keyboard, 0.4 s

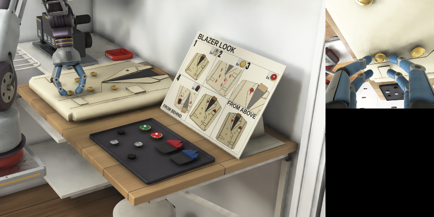R -299 680 1672, 14 94 -32, 91 0 41, 36, tips 18 -24 146, 18 28 146, -18 24 146, -18 -24 146. Camera 744, 1 40 91, 100 -3 0

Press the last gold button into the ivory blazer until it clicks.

> r6 x3 index 0 -2 0
